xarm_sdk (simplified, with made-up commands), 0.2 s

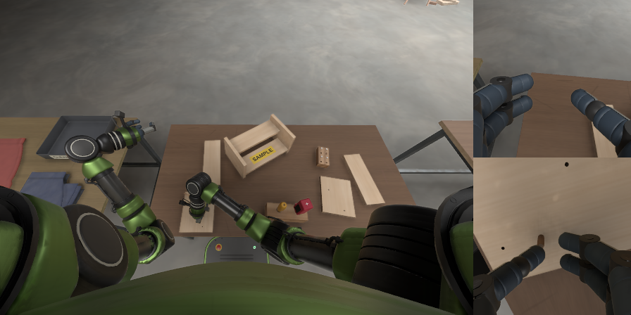R 280 164 68, 7 3 -100, 98 -18 7, 13, tips 0 -15 146, 12 15 147, -12 14 147. L 552 370 379, 86 0 -51, 0 -100 0, 35, tips 0 27 146, 12 -26 147, -12 -26 147. Base. Head 0 60. Camera 99 2 909, 50 0 -87, 0 -100 0
right.set_servo_cartesian([280.3, 163.8, 68.2, 176.3, -2.6, 79.8])
right.set_gripper_position(87)
right.move_thumb(0.0, -15.5, 145.8)
right.move_index(11.5, 14.6, 146.8)
right.move_middle(-11.5, 14.4, 146.7)
left.set_servo_cartesian([552.3, 369.9, 378.5, 179.8, -59.0, 0.0])
left.set_gripper_position(239)
left.move_thumb(0.0, 26.7, 145.6)
left.move_index(11.5, -25.8, 146.8)
left.move_middle(-11.5, -25.9, 147.1)
base.move(0.0, 0.0, 0.0)
head.move(0.0, 60.2)

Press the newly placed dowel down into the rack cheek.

right.set_servo_cartesian([283.7, 164.2, 60.9, 176.2, -2.6, 79.8])
right.set_gripper_position(89)
right.move_thumb(0.0, -16.1, 145.8)
right.move_index(11.5, 14.8, 146.8)
right.move_middle(-11.5, 14.0, 147.0)
left.set_servo_cartesian([552.2, 370.0, 378.5, 179.8, -59.0, 0.0])
left.move_thumb(0.0, 27.0, 145.7)
left.move_index(11.5, -25.7, 147.1)
left.move_middle(-11.5, -25.8, 147.1)
base.move(-0.1, 0.0, 0.0)
head.move(-0.1, 60.2)
